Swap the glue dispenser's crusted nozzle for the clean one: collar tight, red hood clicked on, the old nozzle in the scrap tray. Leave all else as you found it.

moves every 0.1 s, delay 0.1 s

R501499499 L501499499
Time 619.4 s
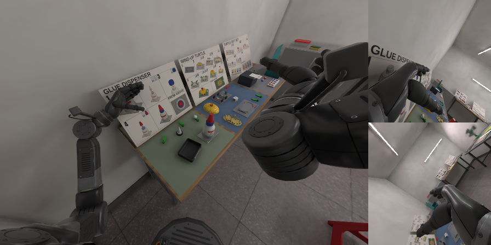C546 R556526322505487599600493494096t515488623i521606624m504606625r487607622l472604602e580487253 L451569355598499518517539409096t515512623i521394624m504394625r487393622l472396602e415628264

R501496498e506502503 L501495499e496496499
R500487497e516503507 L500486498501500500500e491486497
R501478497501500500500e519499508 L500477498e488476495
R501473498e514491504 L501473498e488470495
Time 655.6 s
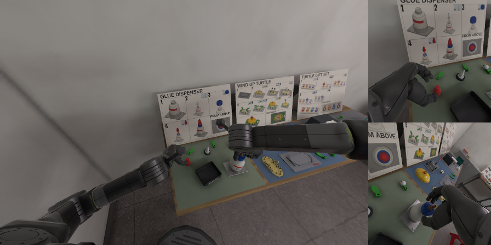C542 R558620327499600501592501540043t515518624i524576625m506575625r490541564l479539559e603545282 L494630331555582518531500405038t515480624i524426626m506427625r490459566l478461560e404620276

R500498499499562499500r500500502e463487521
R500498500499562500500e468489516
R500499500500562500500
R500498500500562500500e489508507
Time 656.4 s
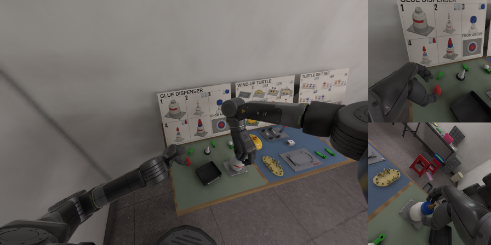C542 R557620326501600500531500405043t515518624i524576625m506575625r490541566l479539559e587546292 L493630331555582518531500405038t515480624i524426626m506427625r490459566l478461560e404620276

R501499499500561501500e527505485
R501499499501561500500t500501500
R501499499500562500500t500502500i500499500e539504473
R500498498500561500500t501511498i499495499m500495499r500500499l500500499
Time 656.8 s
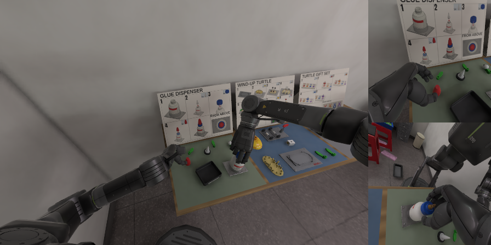C543 R557620327501600500450500414043t515518624i524576625m506575625r490541566l479539559e597548287 L493630330555582518531500405038t515480624i524426626m506427625r490459566l478461560e404620276

R500499498500544501500t500502500i500497500m500498500r500499500l501500500
R500498499501522501500t501509499i500496500m500496500r500500499l500500499
Rt502517496i500493499m500493498r500500497l501501498
Rt502520495i499492499m500492498l501500497
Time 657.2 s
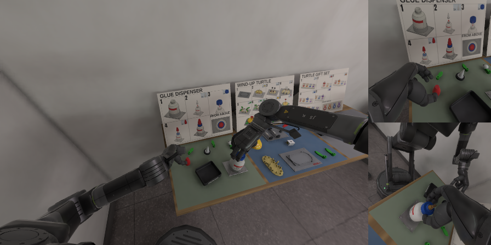C542 R557620327500600499414500449033t515523624i524571625m506572625r490540565l479539559e608549278 L493630331555582518531500405038t515480624i524426626m506427625r490459566l478461560e404620276

Rt502522494i499491498m500492498r500500497l501500497
Rt503528491i498488497m500489497r500500497l500500498
R499499498501483500500l500500498
R499499498501460500500t503531489i498484496m500486495r500500497l500500498
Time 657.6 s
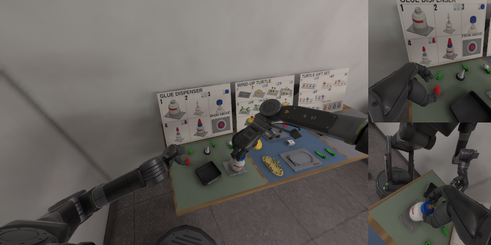C542 R558620327500600500415499448030t515525624i523570625m506570624r490540561l479539555e608549277 L493630331555582518531500405038t515480624i524426626m506427625r490459566l478461560e404620276

R498499498500444499500l500501498
R498499499500438499500r500501497l500501498
R499499498500437499500l500501498
R499499498500437500500e469492518
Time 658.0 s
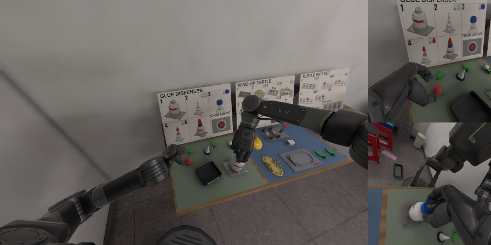C543 R558620326500600500470500405030t515525624i524570625m506569624r491541558l479540553e597550286 L493630330555582518531500405038t515480624i524426626m506427625r490459566l478461560e404620276

R500499498500436499500r499501499l500501499
R500499499500436499500e478480509
R500499499500437499500e484475504
R500499499500437499500r500501499l500501499
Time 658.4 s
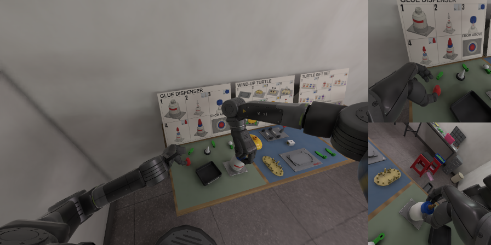C542 R557620327500600500551500414030t515525624i524570625m506569624r490542557l478541551e588546292 L493630331555581518531500405038t515480624i524426626m506427625r490459566l478461560e404620276

R501499499500438500500
R501499499500438500500e507479493
R501499499500439500500e515485489
R501499499500439499500
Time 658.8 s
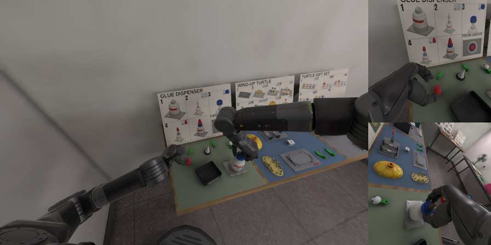C542 R558620327500600500598500482030t515525624i524570625m506569624r490542556l478542551e587537291 L494630331555581518531500405038t515480624i524426626m506427625r490459566l478461560e404620276

R501499500500439500500
R501499500500439500500
R500499500500439500500
R500499500501439500500e546501462
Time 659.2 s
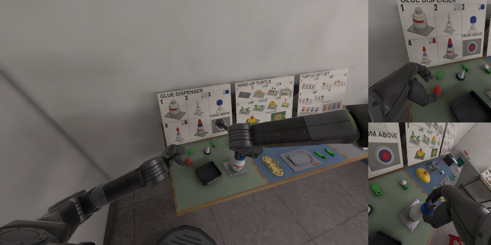C542 R558620327500600499580500560030t515525624i524570625m506569624r490542556l478542551e597533283 L494630331555581518531500405038t515480624i524426626m506427625r490459566l478461560e404620276

R500499500501439501500e551513455
R500499500500439501500
R500499500500442500500
R499499500501447500500
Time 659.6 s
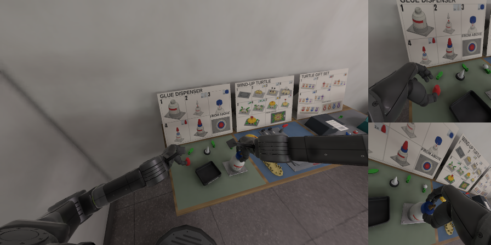C542 R557620327500600499510501599030t515525624i524570625m506569624r490542556l478542551e614535268 L493630331555582518531500405038t515480624i524426626m506427625r490459566l478461560e404620276

R499499500501456500500
R499497500501472501500
R499495501500488501500
hold
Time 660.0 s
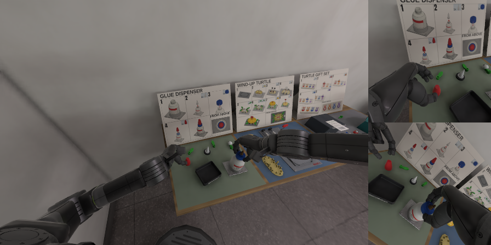C542 R557619326500600500460500592030t514525624i524570625m506569624r490542556l478542551e618532259 L493630331555582518531500405038t515480624i524426626m506427625r490459566l478461560e404620276

R499497500500500500500
hold
hold
hold
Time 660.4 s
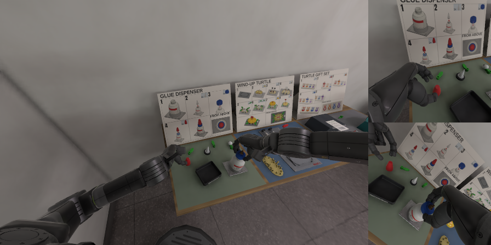C542 R557618327500600500460500592029t514525624i524570625m506570624r490542556l478542551e618531259 L493630331555582518531500405038t515480624i524426626m506427625r490459566l478461560e404620276

hold
hold
R500494500500503500500e503503497
R500487500500507500500e505504494
R499477499500512500500e506504492
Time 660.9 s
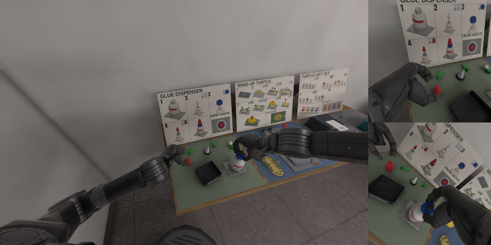C542 R557618327500600500461500592029t514525624i524570625m506570624r490542556l478542551e619531259 L493630331555582518531500405038t515480624i524426626m506427625r490459566l478461560e404620276

R500471499500515500500e507505491
R504471498500517502500e507504489
R509477496500517504500 L500499499t500497500i500503500m500503500
R516487494500514508500 L504495499500501500500t500495500i500505500m500505500
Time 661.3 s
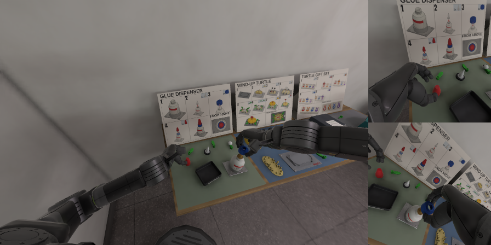C542 R558608327499600500479500598029t514525624i524570625m506570624r490542556l478542551e621533255 L493630331555581518531500405038t515480624i524426626m506427625r490459566l478461560e404620276

R523494492501513512500 L510489499500503499500
R528500490501512514500 L522482499500505500500t500496499
R529502489501512515500e519529458 L533476498500508500500t501488497i499506498m500505498r500500498l501499498
R529502490501511515500e516527457 L544476498500510500500t500499500i500502500m500501500r499500500l501500500
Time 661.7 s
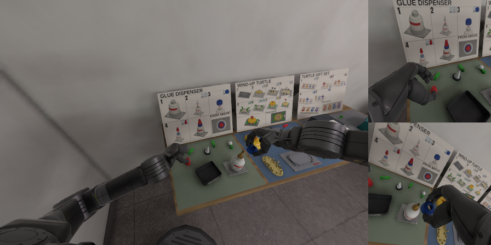C542 R565605324485599502498497600029t514525624i524570625m506570624r490542556l478542551e628537244 L497626330556581516528500404029t515475624i524431626m506432625r490459566l478461560e408620279

R529503490502512515500 L550480498500510500500t500495499i499504499m500503499r500500499l500500499
R529502490502512515500 L554484497500511500500t499505502i500497501m501497501r500500501l500500501e548498525
R528502489501512515500 L555485497500511500500t499504501e548495523
R528502490501512515500 L555486497500511500500e546493520
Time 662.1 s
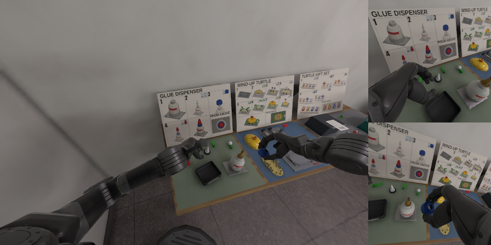C542 R576606320465593509515496599029t514525624i524570625m506570624r490542556l478542551e632547227 L516618329557581508514500401021t516470623i523435625m506434624r490460565l479461559e425621290

R526502490501511514500 L554486497500510499500e546491517
R522502491501510512500 L551486497501510499500
R516501493501507509500 L545488497500509499500
R508500497501504505500 L533491498500507500500
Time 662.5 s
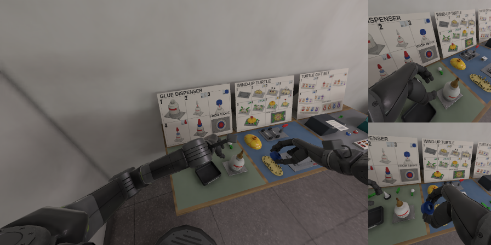C542 R586607317450585516530499595029t514525624i524570625m506570624r490542556l478542551e632553214 L538614328558581500500500400028t515475624i523432625m507431625r490459566l479461560e443617297

L520493499500504500500
L509496500
hold
hold
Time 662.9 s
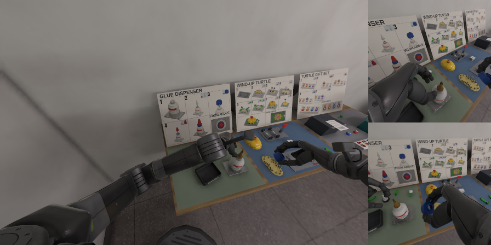C542 R588607316447583519533500594029t514525624i524570625m506570624r490542556l478542551e632554211 L548611327558582496493500400028t515475624i523432625m507431625r490459566l479461560e451615299

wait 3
R498499500 L498499500
hold
hold
Rt505531489m500487496r500501500
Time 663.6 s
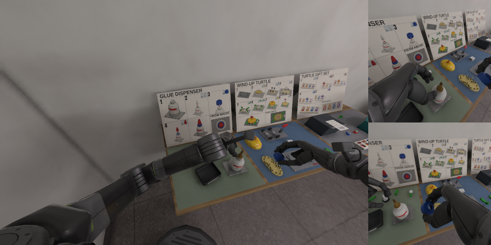C542 R588607316447583519533500594029t514525624i524570625m506570624r490542556l478542551e632554211 L548611327558581496493500400028t515475624i523432625m507431625r490459566l479461560e451615299

hold
hold
L503503500t500498500i500501500
L508507500t501494499i500503499m499502499r500500499l500500499
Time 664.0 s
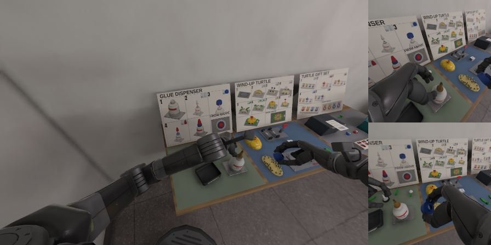C542 R588607316447583519533500594030t516525624i524570625m506570625r490543556l478542551e632554211 L548611327558581496493500400028t515475624i523432625m507431625r490459566l479461560e451615299

L513510499t500497500i500502500m500502500r500501500l500501500
Rt503530489 L516511499t500498500i500501500m500501500
L515511498t500495499i500502500m500502500r500500498l500500498
L511509499t500501500i500501500m499500500r500499500l500499500
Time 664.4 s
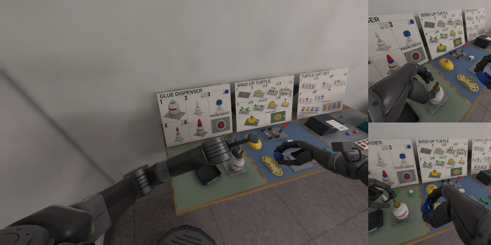C542 R588607316447583519533500594030t516525624i524570625m506570625r490543556l478542551e632554211 L553615327558582496493500400022t515471624i523434625m507433625r490460566l478461560e454616298

L506505499t500497499i500502499m500502499r500499499l501499499
Lt500503501i500500501m500501501r500500502l501500501
Li500499501
Lt500500501i500501501m500501501
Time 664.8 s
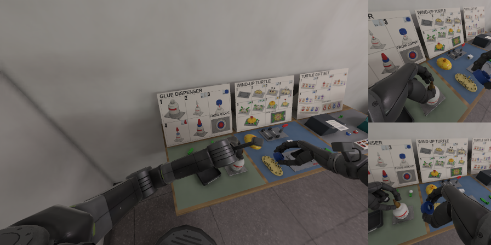C542 R588607316447583519533500594030t516525624i524570625m506570625r490543556l478542551e632554211 L556617327558582496493500400019t515469624i523436625m506435625r490459565l479461559e456616297

Lt500496500i500507500m500505500
Lt500495500m500506500
Lt500495500i500507500m500506500
Rt502529490i498485496 Lt500496500i500507499m500506499
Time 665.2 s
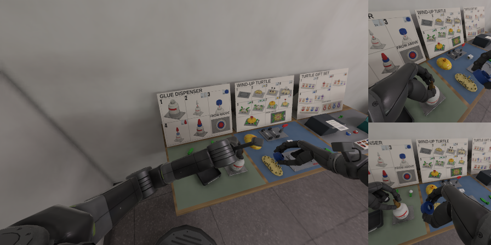C542 R588607316447583519533500594030t516525624i524570625m506570625r490543556l478542551e632554211 L556617327558581496493500400013t515467624i524440626m506439626r490460566l479461559e456616296

Lt499500500i500507499m500501499
Lt500497499i500503499m500503499
Lt501491497i499502499m500504498r500500498l500500499
Lt501489497m500505498r500500497l500500497
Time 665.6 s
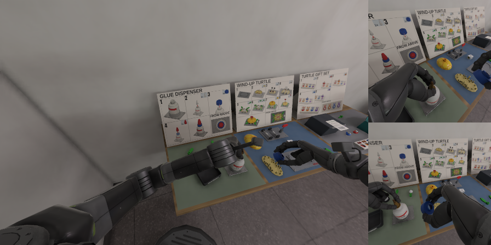C542 R588607316447583519533500594030t515525624i524570625m506570625r490543556l478542551e632554211 L556617327558581496493500400010t515468625i524445626m506440626r490460566l479461559e456616296

Lt501491498i499503499
Lr500500497l501500497
Lt500493498i499505498r500500497
Lr500500497l500499498
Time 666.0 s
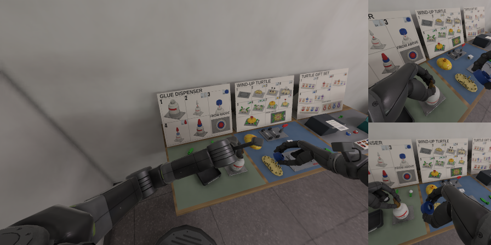C542 R588607316447583519533500594030t515525624i524570625m506570625r490543556l478542551e632554211 L556617327558581496493500400008t516465624i524444626m507440626r490460563l479461556e456616297

hold
L499497499t501493498r500499497l500499498
L499492499e502496505
L497486499500499499500e502494506
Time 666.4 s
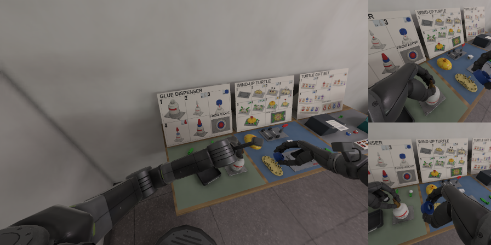C542 R588607316447583519533500594030t515525624i524570625m506570625r490543556l478542551e632554211 L556617327558582496493500400008t515465624i524444626m507441625r491460560l479460554e456616297

L492482498500498499500r499499499l500499499
L480485495500497500500
L467494491500497500500
L457504489500497500500
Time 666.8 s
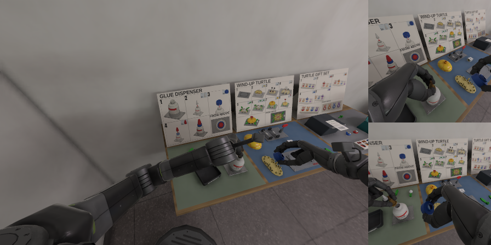C542 R588607316447583519533500594030t515525624i524570625m506570625r490543556l478542551e632554211 L553612326558581497496500400007t515465624i524444626m507442625r490459558l479459553e455615298

L453512488500496500500
L453519488500496500500e456514485
L455524488500496500500e453513482
L460526489500497500500e455510480
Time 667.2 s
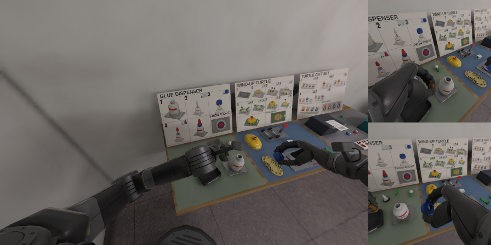C542 R588607316447583519533500594030t515525624i524570625m506570625r490543556l478542551e632554211 L536616322558581501501500400007t515465624i524444625m507442625r490459558l478459552e441620293

L466526490499497500500
L476523493t502492498m499502500r500499499
L487519497
L496512500
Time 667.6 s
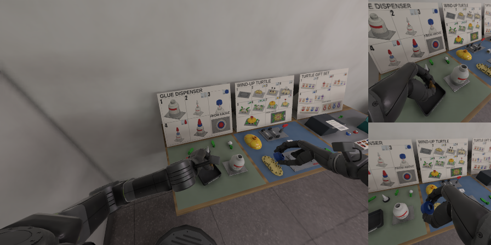C542 R588607316447583519533500594030t515525624i524570625m506570625r490543556l478542551e633554211 L522626318558581502505500400007t515465624i524444626m506442625r490458558l478459552e425624285

hold
Lt502494498i499504499
Lt502495499r500500501
Ll500501501
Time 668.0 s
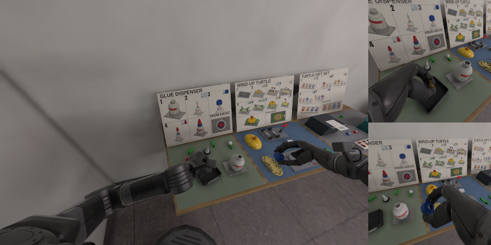C542 R588607316447583519533500594030t515525624i524570625m506570625r490543556l478542551e632554211 L521629318558581502505499400007t516464624i524444626m506442626r490458557l478459552e423624284

L499500500t501495499r500500502
L499504500m500501499
L499509500
L499515500
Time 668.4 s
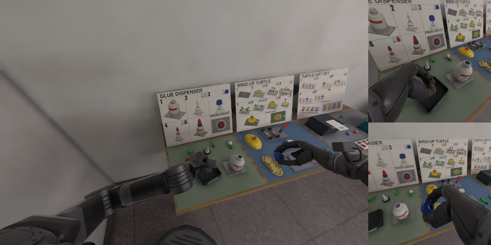C542 R588607316447583519533500594030t515525624i524570625m506570625r490543556l478542551e632554211 L521629318558581502505499400007t516465625i524444626m506442626r490458559l478460553e423625283

L499518500
L499516500
L499511500t500496499i499503499e496500497
L499505500t500499500i500501500m500501500e498499500
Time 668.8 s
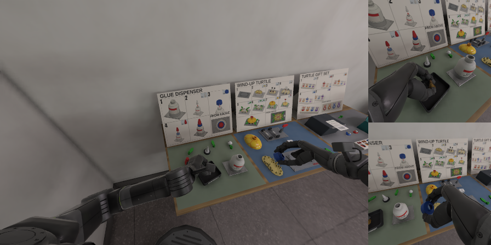C542 R588607316447583519533500594030t515525624i524570625m506570625r490543556l478542551e633554211 L521636318558581502505499400007t516465625i524444626m506442625r490458559l478460553e421626280

L499502500t500501500i500499500m500499500
Lt500501500i500499500m500498500
Lt500502500i500498500m500497500
Lt500502500i500497500m500497500
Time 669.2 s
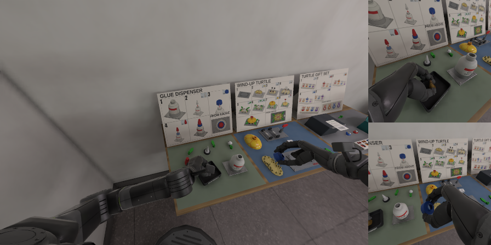C542 R588607316447583519533500594030t515525624i524570625m506570625r490543556l478542551e633554211 L521637318558581502505500400010t516466625i524443626m506441625r490458559l478460553e420625280

Lt500505500i500493500m500495500r500500501l500500501
Lt500506500i500492500m500495500r500500502l500500502
Ll500500503
Lt500502500r500500502l500500503
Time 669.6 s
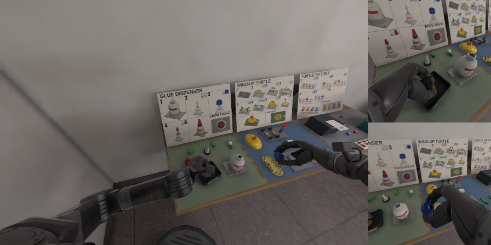C542 R588607316447583519533500594030t515525624i524570625m506570625r490543556l478542551e633554211 L521637318558581502505499400020t516471625i524436626m506436625r490458560l478460554e420625280

Li500499499r500500502
Lm501499500r500500502l500500502
Lr500500502
Lt499500499l501500501
Lr500501501
Lr500501501l501501501
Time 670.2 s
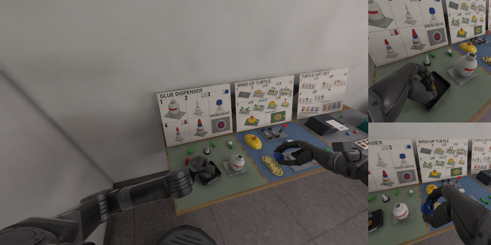C542 R588607316447583519533500594030t515525624i524570625m506570625r490543556l478542551e633554211 L521637318558581502505499400024t515473624i524434625m507434625r490458564l478460558e420625280

hold
Lr500501501
L499496500501499500500t500502500i500498500m500498500
L499491500r500501501
L499482500500498500500
L500471501500497500500
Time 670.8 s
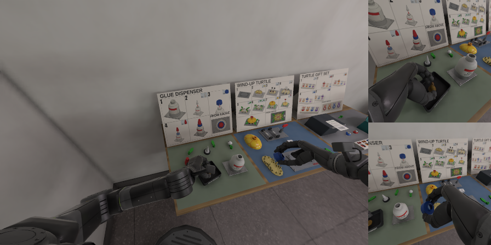C542 R588607316447583519533500594030t515525624i524570625m506570625r490543556l478542551e633554211 L521636318558581503506500400027t515474624i524432625m507432625r490460566l479461559e421626280

L498470509500496500500
L496478523500496501500e509492518
L493490538500495501500e502489519
L492498549500495501500e499488518
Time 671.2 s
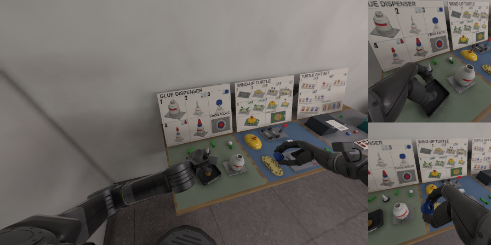C542 R588607316447583519533500594030t515525624i524570625m506570625r490543556l478542551e632554211 L521626322558581506510500401028t515475624i524432625m507432625r490460566l479461559e425624285

L491506551500495500500e498491513
L492513546500495500500e498494508
L493516535500495500500e499497504
L495513523
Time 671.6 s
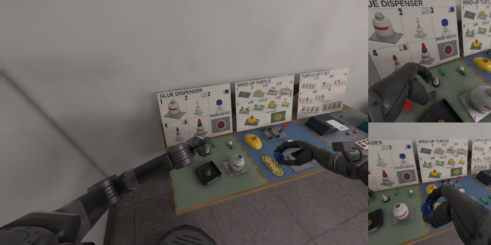C542 R588607316447583519533500594030t515525624i524570625m506570625r490543556l478542551e633554211 L518628340556582510517500401028t515475624i524432625m507432625r490460566l479461559e425620290

R499499500 L497508513500498500500
hold
L499500501
hold
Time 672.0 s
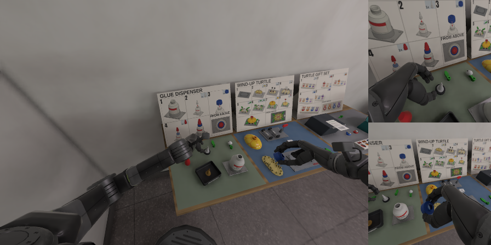C542 R588607316447583519533500594030t515525624i524570625m506570625r490543556l478542551e633554211 L517632347556582511520500402028t515475624i524432625m507432625r490460566l479461559e425620291

hold
L504503501t500499500i500501500m499501500
L509507501t501496500m499503499r500500499
L514510502t500498500m500503500r500499500
L515512503m500501500r500499500
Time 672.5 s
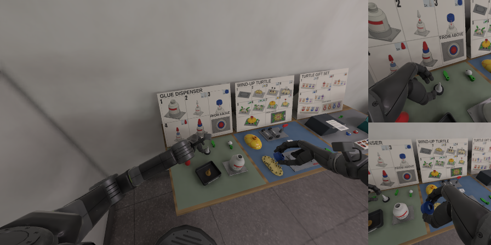C542 R588607316447583519533500594030t515525624i524570625m506570625r490543556l478542551e633554211 L519634347556582511520500402025t515473624i524432625m506433625r490460566l479461559e426620291

L515511503t500495499i499503499m500503499r500500498l500500499
L511509502t500501500i500499500m500501500r500501500l500500501
L506505501t500497500i500501500m500502500r500500499l501500500
Lt501496499i500502500m500502499r500500497l501500497
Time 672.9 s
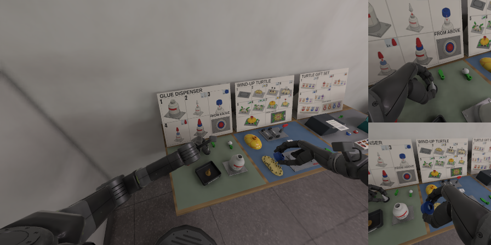C542 R588607316447583519533500594030t515525624i524570625m506570625r490543556l478542551e632554211 L525638348556582511520500402021t515471624i524433625m506436625r490460565l479461559e431622291

Lr500500497l501500497
Lt500500501i500502501m500501501r500500502l500500501
Lt499500502i500503501m500502502
Li500503500m500503501
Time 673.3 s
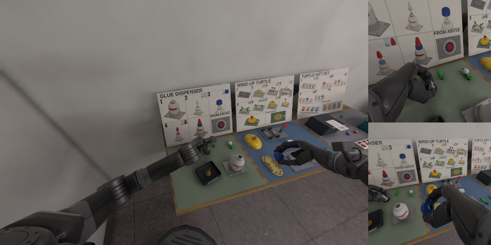C542 R588607316447583519533500594030t515525624i524570625m506570625r490543556l478542551e632554211 L525638349556582511520500402017t515468624i524436625m506437625r490460564l479461558e432622290

Lt500496500i500506500m500505500
Lt500494500i500505500m500506500
Lt500494500i500505500m500501500
Lt500500499i500506500
